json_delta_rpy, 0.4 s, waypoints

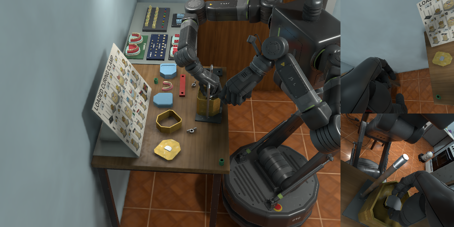R 356 -109 102, 0 1 -100, -85 53 1, 26, tips 15 25 124, 24 66 126, 6 67 125, -10 42 56, -22 42 51. L 431 215 354, 1 0 -100, -100 0 -1, 19, tips 17 -23 107, 17 -71 108, 6 -43 74, -10 -40 66, -22 -39 59. Base. Camera 947 1007 1219, -24 -67 -70, -93 37 -3

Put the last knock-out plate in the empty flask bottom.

{"right": {"position": {"x": 0.1, "y": 0.2, "z": -5.3}, "rotation": {"roll": 0.2, "pitch": -0.5, "yaw": 0.0}, "grip": 0.12, "thumb": {"thumb_x": 0.9, "thumb_y": 11.1, "thumb_z": -2.6}, "index": {"index_x": -0.7, "index_y": -5.6, "index_z": -1.6}, "middle": {"middle_x": -0.2, "middle_y": -5.1, "middle_z": -1.6}, "ring": {"ring_x": -0.2, "ring_y": 0.2, "ring_z": -0.2}, "little": {"little_x": 0.4, "little_y": 0.0, "little_z": -0.1}}, "left": {"position": {"x": 0.2, "y": -0.1, "z": 0.0}, "rotation": {"roll": 0.0, "pitch": 0.3, "yaw": 0.1}, "thumb": {"thumb_x": 0.0, "thumb_y": 0.7, "thumb_z": 0.8}, "index": {"index_x": -0.1, "index_y": 0.3, "index_z": 0.1}, "middle": {"middle_x": 0.0, "middle_y": 0.0, "middle_z": 0.1}, "ring": {"ring_x": 0.0, "ring_y": 0.0, "ring_z": -0.1}, "little": {"little_x": 0.2, "little_y": 0.0, "little_z": 0.1}}, "base": {"forward": -0.1, "left": 0.0, "turn_left": 0.0}}
